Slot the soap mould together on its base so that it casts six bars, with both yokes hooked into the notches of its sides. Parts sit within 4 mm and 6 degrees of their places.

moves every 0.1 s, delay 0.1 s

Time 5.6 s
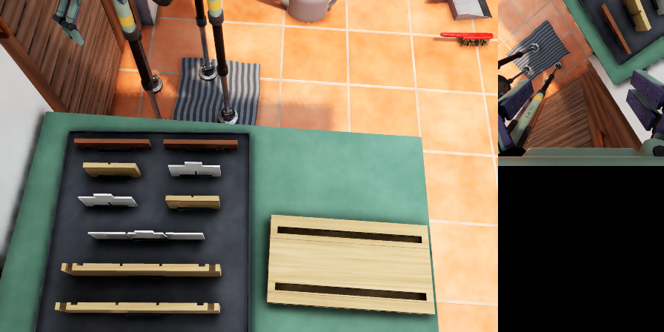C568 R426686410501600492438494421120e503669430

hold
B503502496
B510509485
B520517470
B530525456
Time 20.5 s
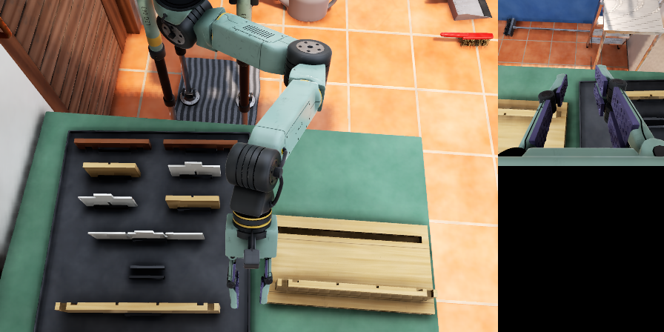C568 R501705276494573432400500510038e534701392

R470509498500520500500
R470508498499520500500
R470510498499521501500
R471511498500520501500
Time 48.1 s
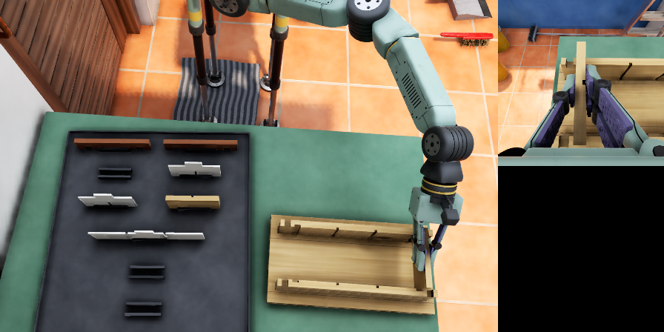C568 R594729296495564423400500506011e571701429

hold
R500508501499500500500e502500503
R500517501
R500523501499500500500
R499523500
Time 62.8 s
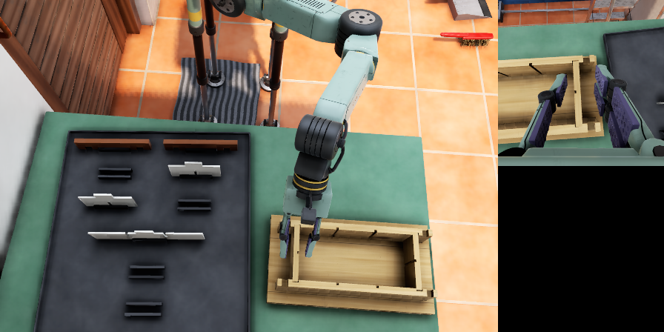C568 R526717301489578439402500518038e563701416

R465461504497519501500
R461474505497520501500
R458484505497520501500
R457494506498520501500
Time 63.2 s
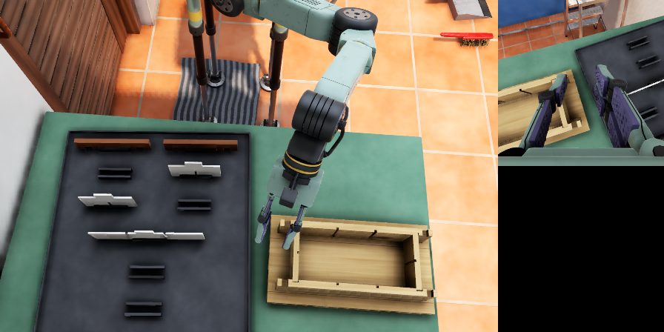C568 R511702303472576441410500543038e559699412

R457500506498520502500
R458505506497519502500
R456509506497520502500e490520483
R455513506498520502500e488521482
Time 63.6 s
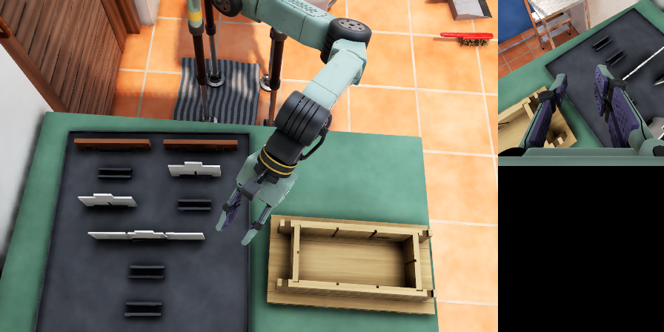C568 R494702306455573449425500566038e555705406

R456516506499520503500
R457518506498520503500
R457520506498520503500
R457523506498520503500
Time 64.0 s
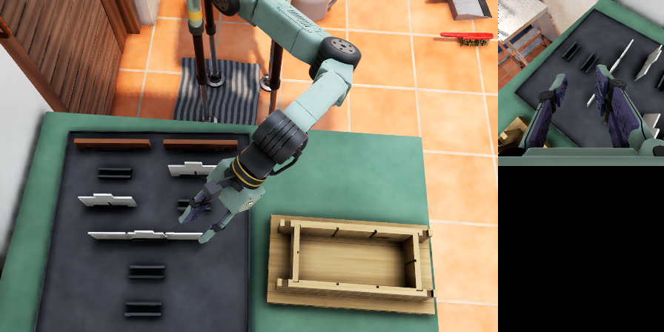C568 R478708308441570460444500583038e551711401

R458524507499520503500
R460525507499520503500
R461526506499520502500
R464526506499519502500
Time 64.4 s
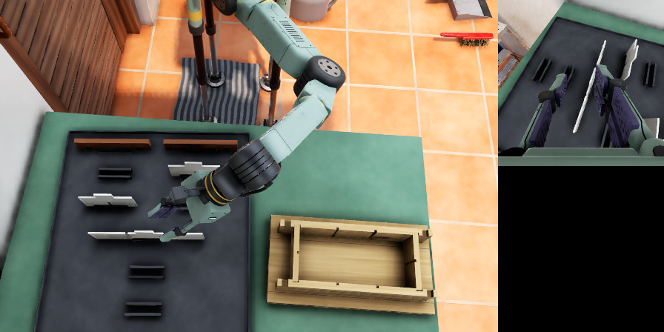C568 R458719311428567480474500596038e540721392

R470524505500517502500
R480518504500514502500
R487513502500511502500
R494507501
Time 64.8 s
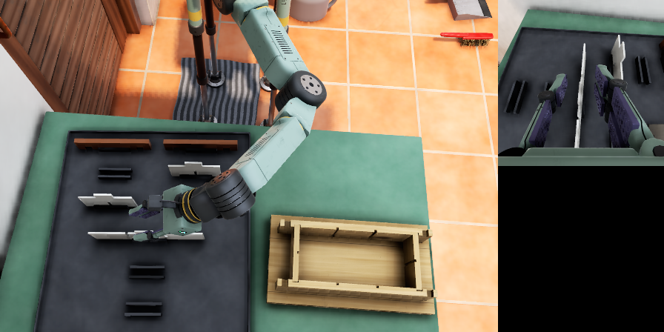C568 R447728313424565497497500600038e531726388

hold
R500500500500500500500
hold
R500502500
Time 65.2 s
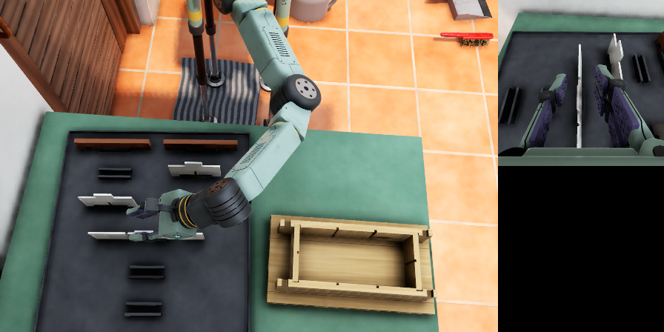C568 R446729313423564500500500600038e531726387

R501513500
R501525500
R500531500
R499528500
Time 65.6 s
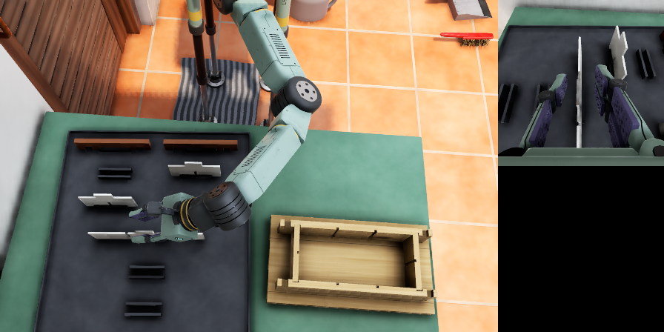C568 R446738313423564500500500600038e532731388

R500522500
R500516500
R500508500
hold
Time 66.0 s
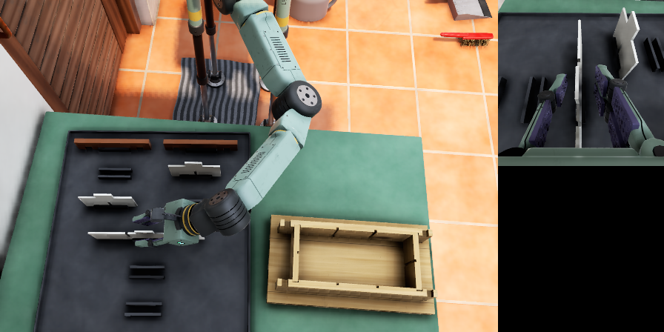C568 R446745313423564500500500600038e533735389

hold
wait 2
R500500500500500500462
hold
hold
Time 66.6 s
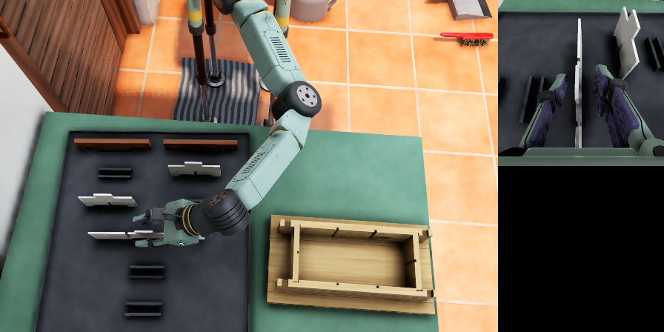C568 R446745313423564500500500600035e533735389

hold
hold
hold
hold
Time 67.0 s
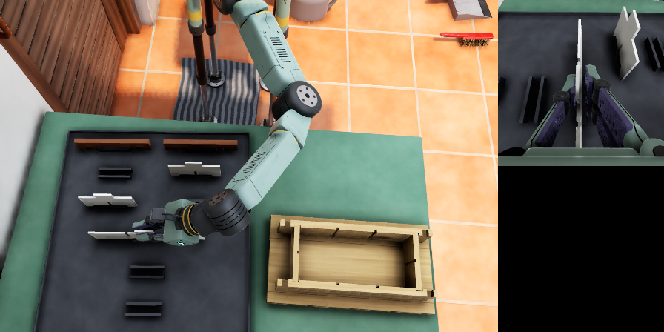C568 R446745313423564500500500600004e533735389

hold
hold
hold
hold
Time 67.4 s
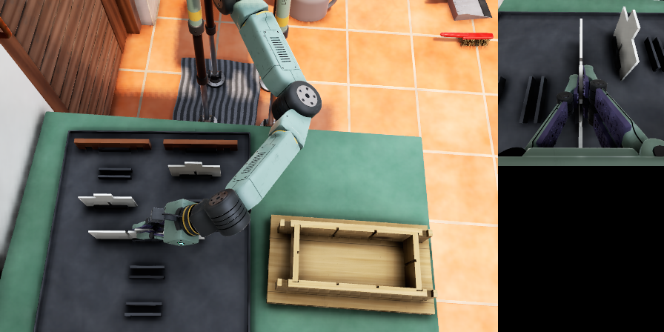C568 R446745313423564500500500600003e533735389

hold
R501489500500498500500
R502478499500496500500
R507476499500490500500
R513483498500483500500
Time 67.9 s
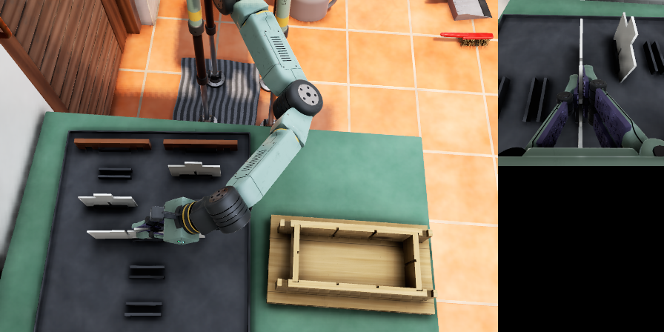C568 R446741313423564498498500600003e533733389

R519489497500480500500
R521489496500481500500
R523489496500481500500
R524490496500480500500
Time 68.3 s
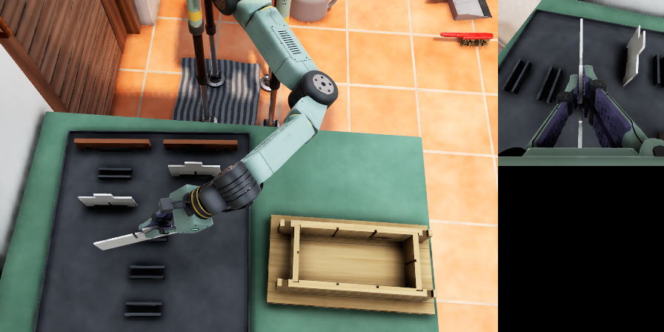C568 R454734312427564476469500595003e546730396

R526490496500480500500
R527490496500481500500
R527490496500481500500
R528490495500480500500
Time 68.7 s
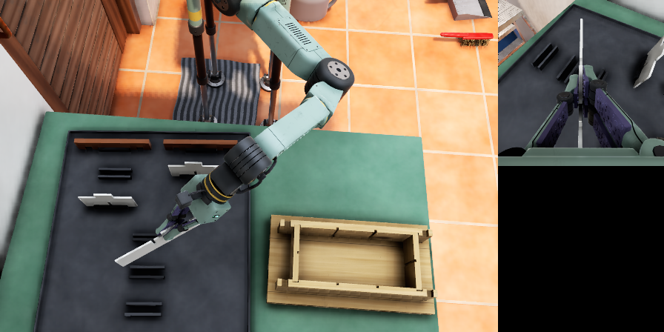C568 R465730310437564457443500582003e555726403

R528490496500480500500e514488513
R529491496500480499500
R528491496501481499500
R528491496501481500500
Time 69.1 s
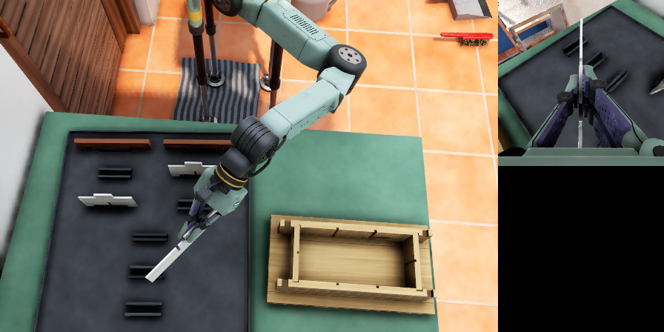C568 R475727308450564442424500566003e560723407

R529491496500480500500
R529492496500480500500
R529491496500480500500
R530491496500480500500
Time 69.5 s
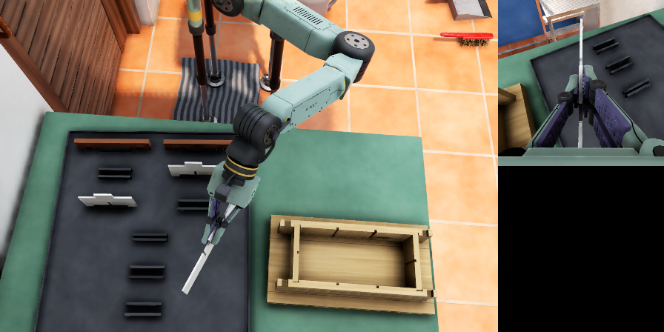C568 R489723306470565430408500539003e563714413

R530492496500480500500
R530493496501480500500
R529493496501480499500
R530492497500480499500
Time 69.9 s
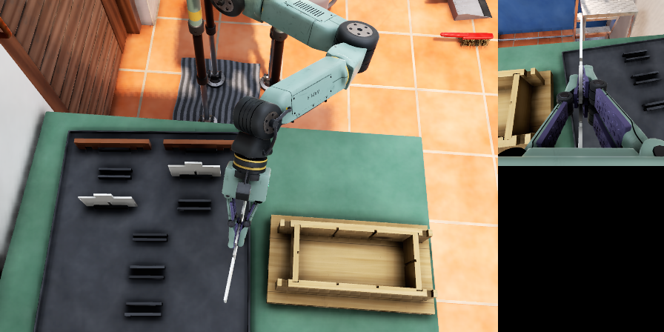C568 R501719305491565425401499511003e564708414

R529492497500480500500
R530493497500481500500
R530493496500480500500
R529494497500480500500
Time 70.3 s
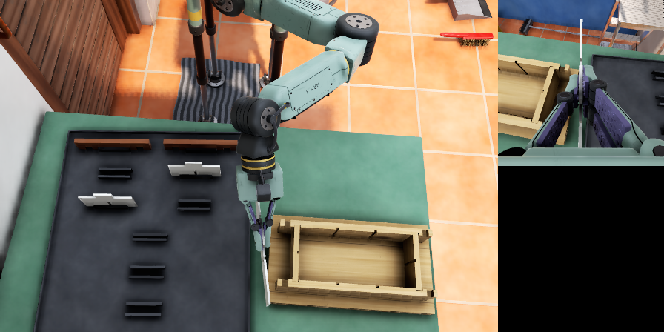C568 R512717303510565425401500487003e563704414

R528494497501480500500
R529494497501480500500
R529494497500481500500
R528495498500481500500
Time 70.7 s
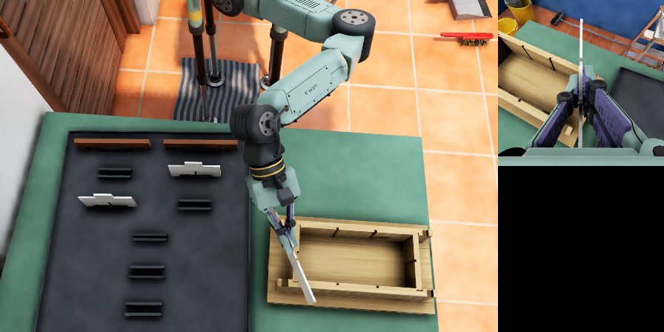C568 R526714302533566433410499456003e558698412

R529496498500480499500
R527496497500480499500
R528496497500480500500
R527496498500481500500
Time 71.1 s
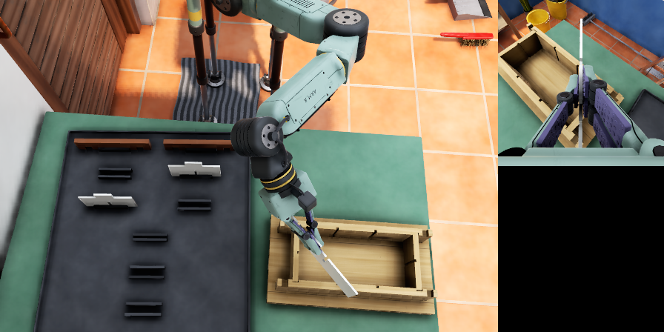C568 R536713301549566443424500435003e554695409

R527498498500481500500
R526499498500480500500
R526500498500480500500
R525500498500480499500
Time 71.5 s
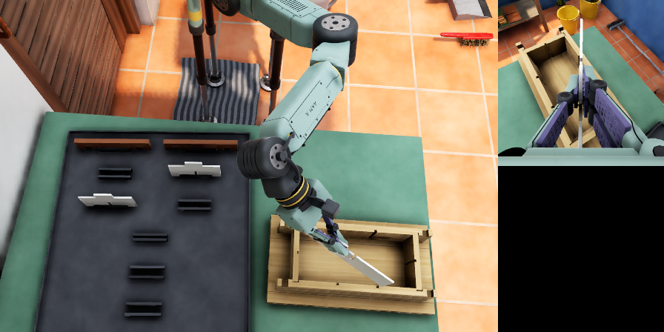C568 R549712300564567461449500414003e546694402

R524502498500480499500
R522504498500481500500
R519507499500482500500
R515509499500484500500
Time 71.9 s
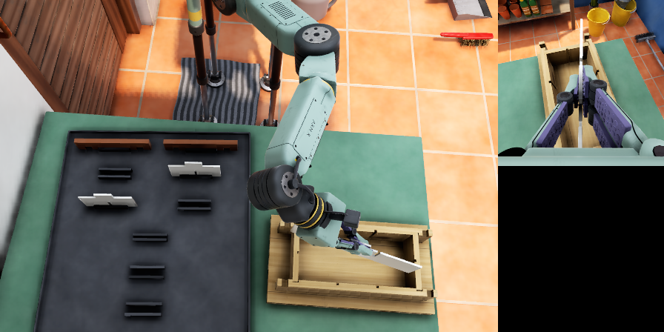C568 R558712299571567479471500404003e538694396

R510511499499487499500
R506512500499489499500
R503510500500494500500
R500506500
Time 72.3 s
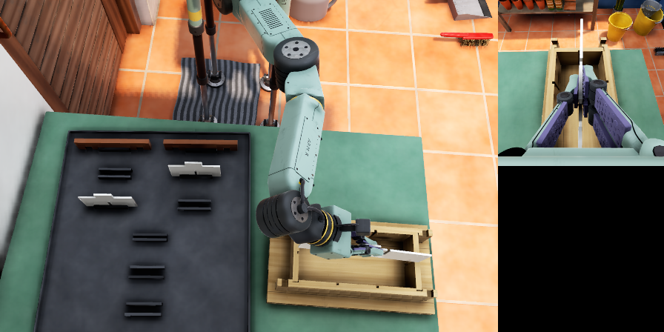C568 R563717299574567494493499400003e526698390

R500503500500500500500
hold
hold
hold
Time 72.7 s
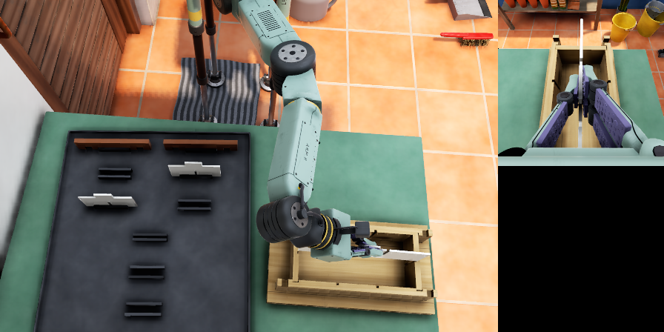C568 R563719299574567495493500400003e527698390

R499503500501499500500
R499507499
R498509499501499500500
R500508500
R502506500
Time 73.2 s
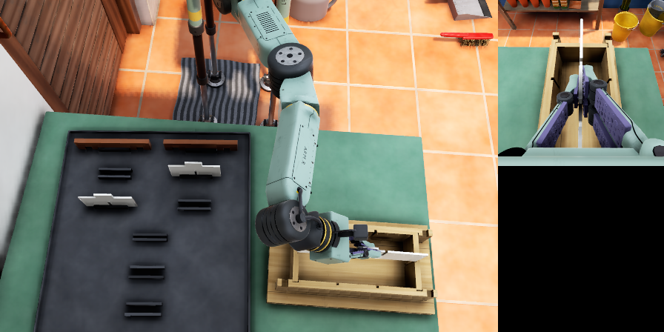C568 R562721299574567496494501400003e525700389

R504504500
R502504500500500499500
R500505500
R498507500500500498500
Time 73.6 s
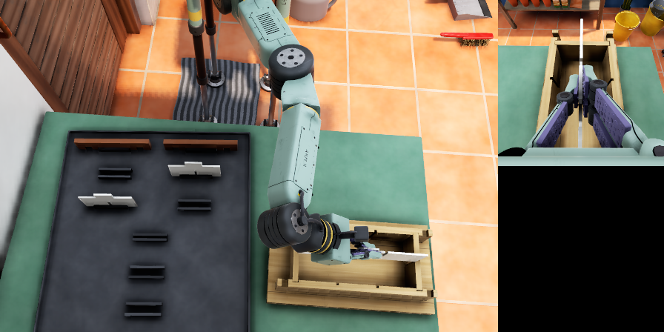C568 R563723299575566497495501400003e527701389

R498508500500500498500
R498506500
hold
hold
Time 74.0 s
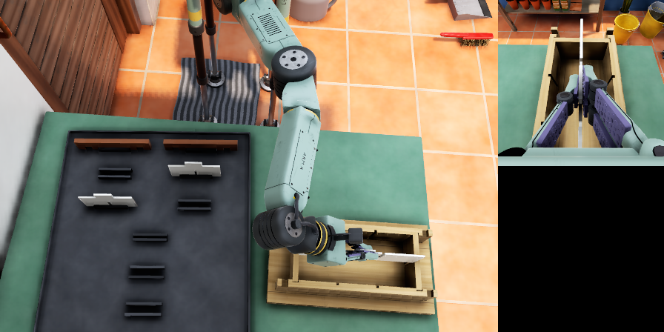C568 R562726299576565496495501400003e528702389

hold
R500508500
R500517500500500499500
R500523500
R499521500
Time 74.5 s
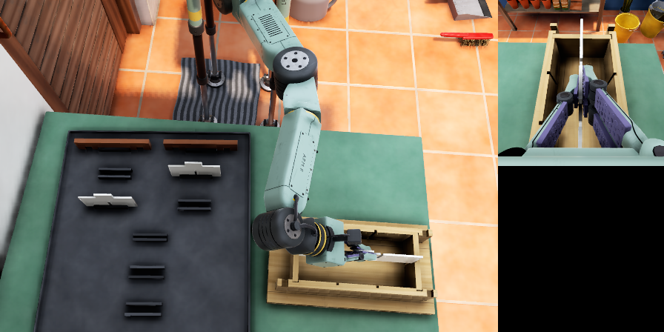C568 R562731299577564497495501400003e530705389

R499518500
R500514500
R500510500
R500506500
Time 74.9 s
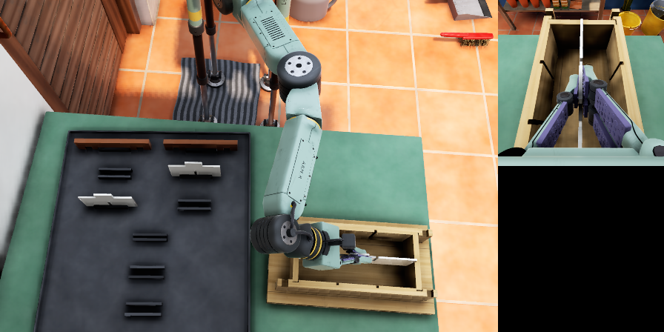C568 R562737299577564497495501400003e531707389

R500503500
R500501500
hold
hold
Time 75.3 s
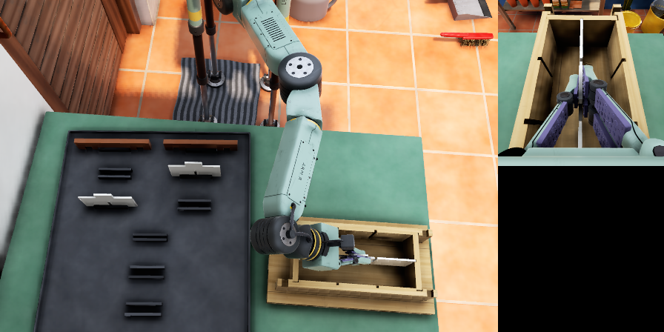C568 R562739299577564496495501400003e532708389

hold
R500501500500500500532
hold
hold
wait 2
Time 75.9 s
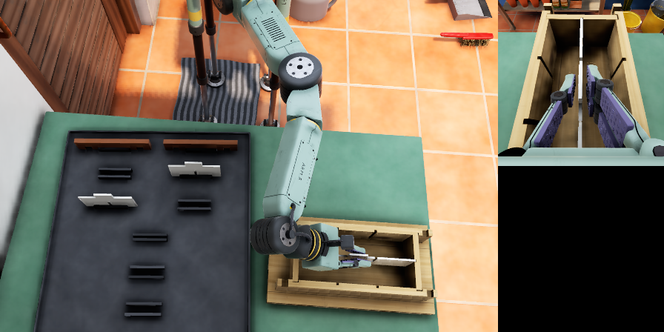C568 R562739299577564496495501400019e532708389

hold
hold
hold
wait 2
R500484500500501500500
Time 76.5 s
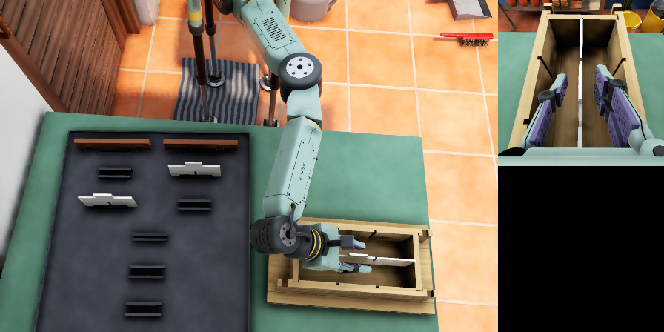C568 R562739299577564496495501400038e532708389

R499469501500503501500
R495461503500510501500
R492464505500516500500
R488470507500519500500e534484526
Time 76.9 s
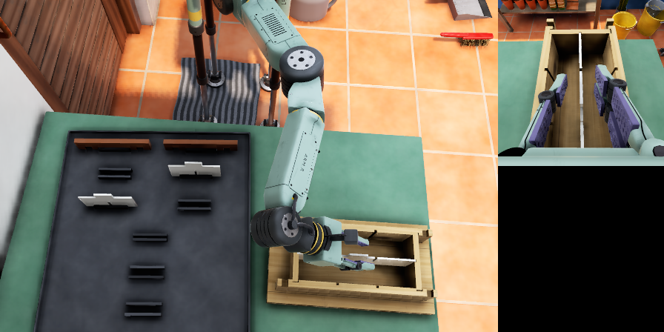C568 R561727299576564489485501401038e537700394

R485477509500520501500
R483484509500520501500
R482487510501520501500
R481490511501520501500
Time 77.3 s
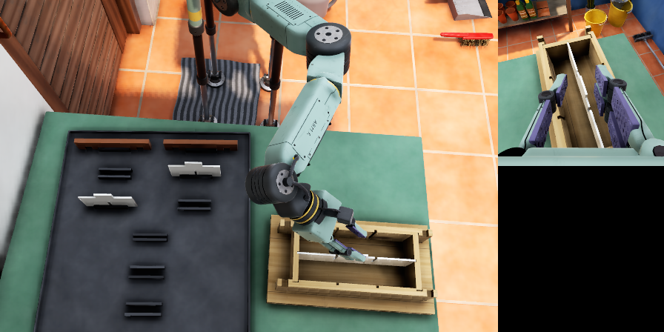C568 R555718302570565470461500408038e547697402

R480491512501520501500
R480493512500520501500
R479495511501520501500
R479497512501520501500
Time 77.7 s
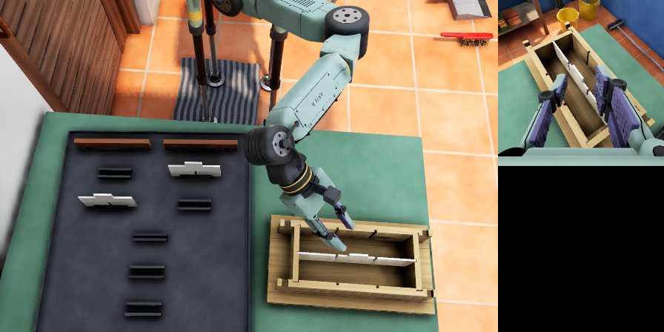C568 R547714307559565452437501423038e557695412

R479498512501520501500
R479498513501520501500
R478498512501520501500
R478499512501520501500
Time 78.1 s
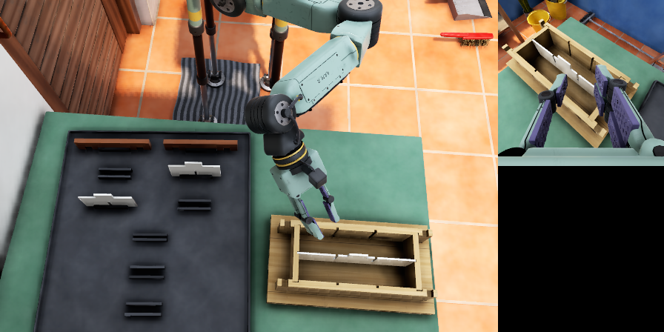C568 R539713312543566438418501443038e564696420

R478500513501520501500
R478500513501520501500
R477501513501521501500
R478501513501520500500
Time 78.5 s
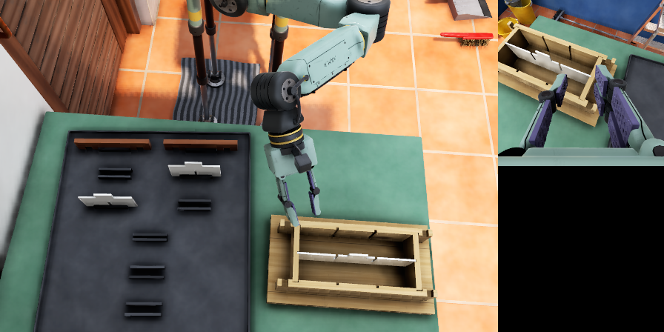C568 R529713318523567429405501469038e570700427

R478502513501520500500
R477502514501520501500
R478503514501520501500
R478503513501520500500
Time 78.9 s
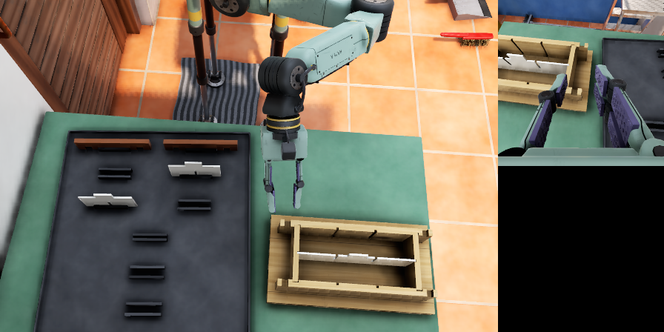C568 R519713324500568427400501501038e575708432

R478504513501520500500
R477504514501520500500
R478504514501520500500
R478504514501520500500
